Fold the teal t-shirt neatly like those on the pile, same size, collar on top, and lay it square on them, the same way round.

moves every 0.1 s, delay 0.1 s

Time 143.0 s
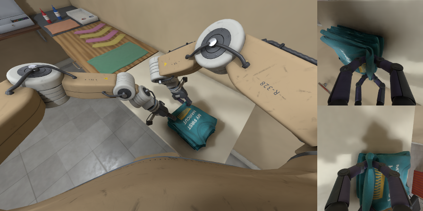C557 R538627334550586496566458438002t500490645i500509645e534533308 L516627313560580502436547560003t500510644i500491645e425550297 E493557

hold
R500500499500500500500
hold
hold
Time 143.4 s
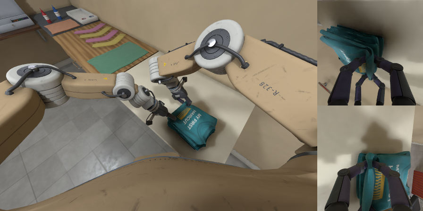C557 R538627335551586495566458438002t500490645i500509645e533533307 L516627313560580502436547560003t500510644i500491645e425550297 E493557

R501498498 L500498499
R501496498 L501496498
R502496497 L502495497
R503497496 L502496497
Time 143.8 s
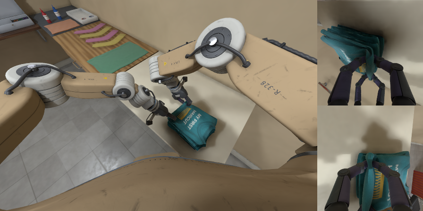C558 R538626334550586496566458438002t500490645i500509645e534532308 L516626312560580502435547560003t500510644i500491645e425550297 E493557

R503497496 L503497496
R503498496 L503498495
R504499495 L503498496
R504499495 L503498496
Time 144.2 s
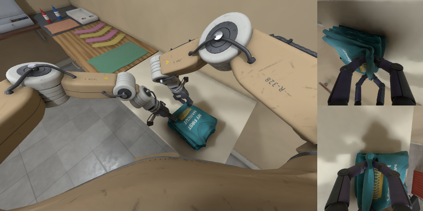C558 R539625333550586496567458438002t500490645i500509645e536531308 L518626311560580502435547560003t500510644i500491645e426550297 E493557

hold
R502499497 L501499497
hold
hold
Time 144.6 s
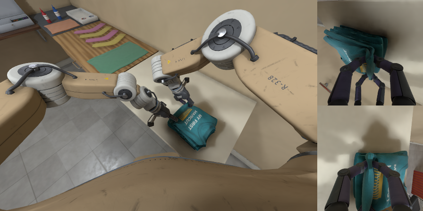C558 R540625332550586496566458438002t500490645i500509645e537530309 L518626310560580502435547560003t500510644i500491645e426550297 E493557

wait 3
R501499498
hold
R501499498
hold
hold
R499499500501500501500t500521489i500470482 L498499501501500501500t500480489i500529482
R496499502502500503500t500510495i500484492 L496499503503500503500t500490495i500515492
R496499502503500503500t500497500i500502500 L496499503504500504500t500503500i500498500
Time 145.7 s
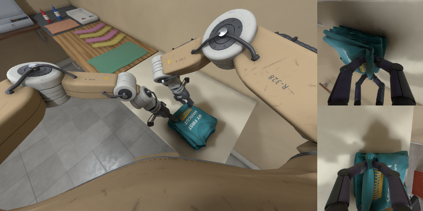C558 R539626333549587497567460437003t500490645i500509645e538530309 L517626311558581503435544561003t500511644i500491645e426549297 E493557

R498499502503500503500t500492501i500509501 L497499501503500503500t500509502i500490502
R498498501503500503500t500489501i500513501 L498498501503500503500t500511502i500488502
R498497501503500503500t500491501i500512501 L498498501503500504500t500511502i500487502
R498498501503500503500t500493501i500510501 L498498501503500504500t500506501i500492501
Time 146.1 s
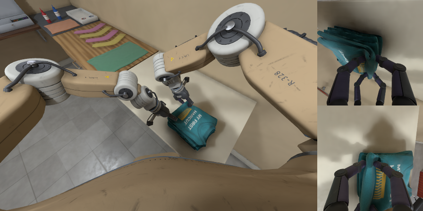C558 R537625334545589501569466436024t500479646i500519646e540528310 L516626312554584507432538563025t500521646i500480647e428547297 E493557

R498498501503500504500t500495500 L498498501503500503500t500504500i500494500
R498498500503500503500 L497498501503500503500i500497500
R498497501503500503500t500496500i500504500 L497497501504500504500t500504499i500496499
R498497501503500503500t500497500 L497497501504500504500i500497500
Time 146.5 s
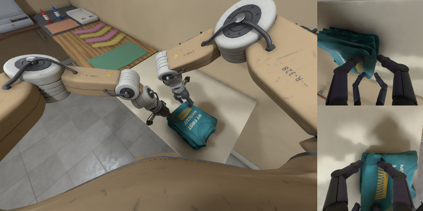C558 R536625335540591505570472434035t500474646i500525647e544526311 L514625313550586511431531565034t500526646i500474647e429545298 E493557

R498497501503500503500t500495500i500505500 L498498501503500503500t500505500i500496500
R498498501503500503500 L498498501503500503500
R498498501503500503500t500495500i500505500 L498497501503499503500t500505500i500495500
R498497501503500503500 L497497501503499504500
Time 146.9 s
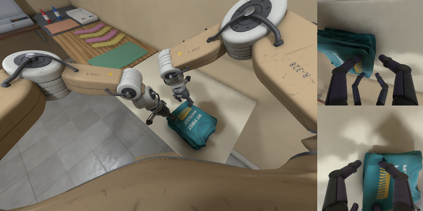C558 R535625336536593509572479433044t500469646i500530647e546524312 L513625315545588516429525566043t500531646i500471647e431543298 E493557

R498497501503500503500t500495500i500505500 L497497501503500504500t500505500i500494500
R498497501503500503500 L498497501504500503500i500496500
R497497501503500503500t500496500i500505500 L498497501504500503500t500504500i500495500
R498497501503500503500 L497497501503500504500
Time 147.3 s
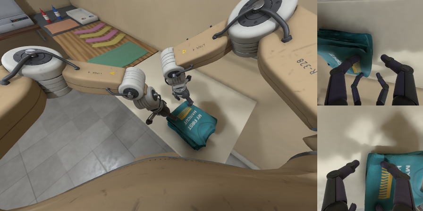C558 R534624337532594513572485433054t500464646i500534647e549523312 L512624316541589520428518567053t500536646i500465647e433541298 E493557

R498496500502500503500t500496500i500505500 L498496501503500503500t500504500i500495500
R498494500501500502500 L498493500502500502500
R498491500t500495500i500505500 L498490500t500505500i500495500
R498486500501500501500 L498487500
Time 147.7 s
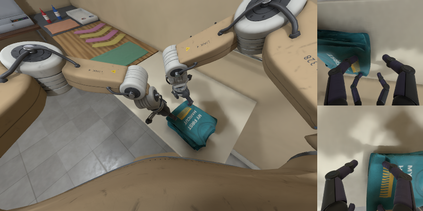C558 R533622338529594515573488432062t500460646i500539647e551521312 L511622316538590523427514567062t500540646i500461647e434538298 E493557

R499483500502500501500t500495500i500505500 L498484500501500501500t500505500i500495500
R499481500502500501500t500496500i500504500 L499481500502500502500t500504500
R498479500501500502500t500495500i500506500 L499479501502500502500t500505500i500494500
R499479500501500502500 L499479500501500502500i500496500e503483499
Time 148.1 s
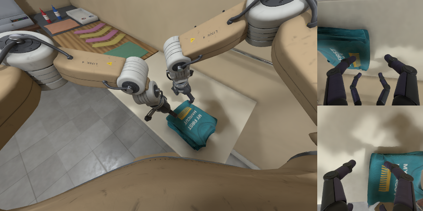C558 R532614339527595517573492432073t500455646i500544647e553515312 L510614317536590525427511568072t500545646i500456647e435533298 E493557

R500479499501500501500t500495500i500505500 L499479499501500502500t500505500i500494500e504483499
R500480499502500501500i500504500 L500480499502500502500i500496500e503483498
R500483498502500502500t500495500i500505500 L500483498502500502500t500505500i500495500e503487498
R500486498 L500486498
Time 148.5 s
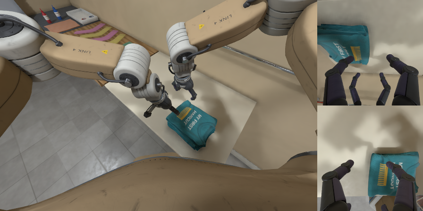C558 R532606339524595520573496432083t500450646i500549647e557509310 L510606317533590527427507568083t500550646i500451647e436525297 E493557

R500488499501500501500 L500489499501500501500
L499494499501500501500
R500497499
L500498499
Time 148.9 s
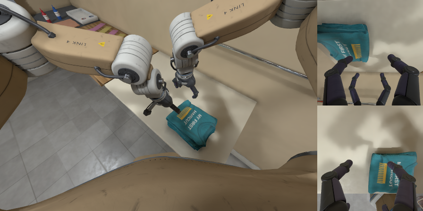C558 R532603339523595521573497432087t500448646i500551647e558507310 L510604317532591528427505568087t500552646i500449647e437523297 E493557

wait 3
R499498499
hold
hold
R499499499
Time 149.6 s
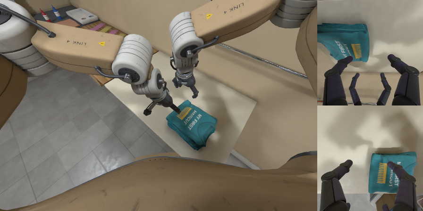C558 R532603339523595521573497432087t500448646i500551647e558507310 L510603317532591528427505568087t500552646i500449647e437523297 E493557

hold
hold
R500495499t500489500i500511500 L495496500t500511500i500489500
R501492499500500501500t500477500i500523500 L491493501500500501500t500522500i500477500
R501490499t500482501i500521500 L488492502t500518501i500480500
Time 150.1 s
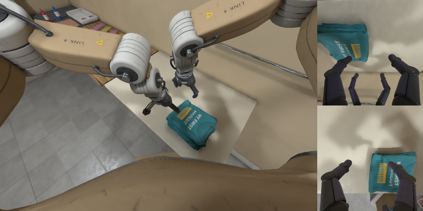C558 R532602339523595521573497432107t500437647i500561647e559506309 L509602318532591528427505568107t500562647i500439647e436522297 E493557

R502489500500500501500t500491500 L487491502500500501500i500487499
R502487500500500501500t500495499 L485490503500500502500t500505499
R502486500500500501500t500497499 L484489504
R502485500500500501500t500498499 L482487504499500501500t500502499
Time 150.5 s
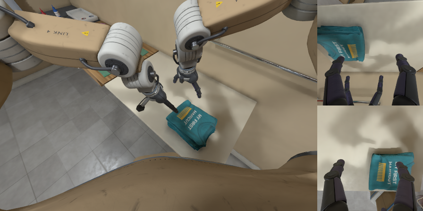C558 R533597340521596521573498432126t500425646i500574647e561503308 L502599320530591528427504568126t500575646i500426647e430519297 E493557

R502485501500500501500 L481487504499500502500
R502484501499500501500 L480487504
R503484501499500502500 L481487504500500502500
R503483501 L480486505
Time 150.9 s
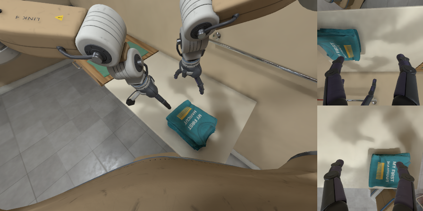C558 R534590341519596520574500432126t500425646i500574647e565499307 L494593322528592527427502568126t500575646i500426647e423516295 E493557

R503484500500501501500 L480487505499500502500
R502484500500501501500 L480487504
R502485500500500501500 L482487504500500502500
R502485501500500501500 L483488504
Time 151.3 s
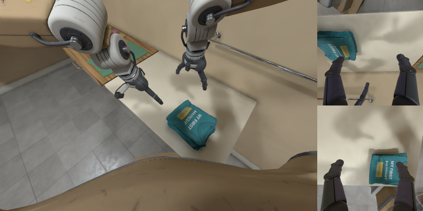C558 R535584341517596520573501432126t500425646i500574647e568496305 L485588324526593526427501568126t500575646i500426647e417512293 E493557

R502486500500500501500e502492495 L483489504499500502500e489491495
R502487500500500501500e501490494 L484489503
R502488500500500501500e500491494 L486490503
R502489500500500501500e499493495 L488492502500500501500
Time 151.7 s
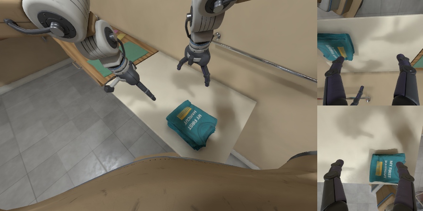C557 R536579342516597520573502432126t500425646i500574647e569492302 L478584326524594525427501568126t500575646i500426647e412509291 E493557

R501491500e499495496 L490493501
R501494500e498497498 L495495501500500501500
hold
hold
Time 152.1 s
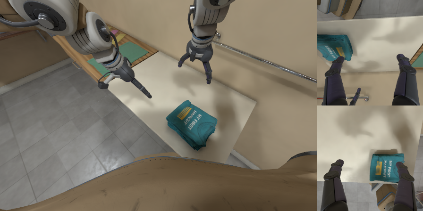C557 R537577343515597520573502432126t500425646i500574647e569490301 L476583327523594525427500568126t500575646i500426647e411508290 E493557

L500498498
hold
hold
hold
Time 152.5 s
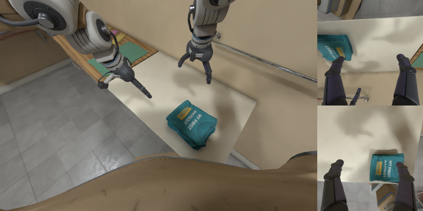C558 R536577342515597520573502432126t500425646i500574647e569490301 L476582327523594525427500568126t500575646i500426647e411508290 E493557

hold
hold
hold
hold
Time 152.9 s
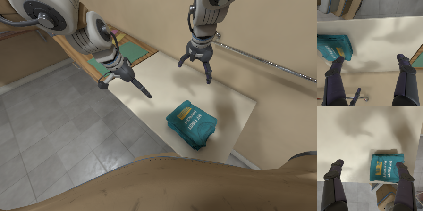C558 R536577342515597520573502432126t500425646i500574647e569490301 L476582327523594525427500568126t500575646i500426647e411508290 E493557

hold
hold
hold
hold
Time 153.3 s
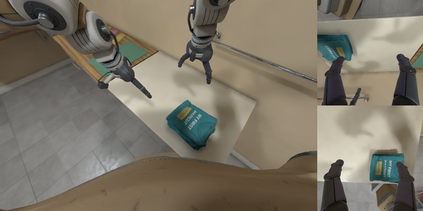C558 R536577342515597520573502432126t500425646i500574647e569490301 L476582327523594525427500568126t500575646i500426647e411508290 E493557

done
